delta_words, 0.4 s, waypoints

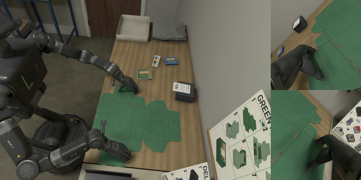R -53 1007 351, -2 100 0, 100 2 -9, 96, tips 15 -11 123, 21 102 125, 4 106 125, -12 105 122, -28 103 103. L -13 1007 780, -2 100 0, -100 -2 9, 96, tips 15 11 124, 21 -105 125, 4 -106 125, -12 -105 122, -28 -103 103. Base. Camera 1822, 3 78 62, 100 -4 0

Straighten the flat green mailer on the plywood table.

R left 67 down 5 away 16 tipleft 2t500500501i500502499m500491502l500501499 L left 66 down 6 away 18 tipleft 2 close 10t500500500i500502501m499510501r500500500l500500500 B500500500
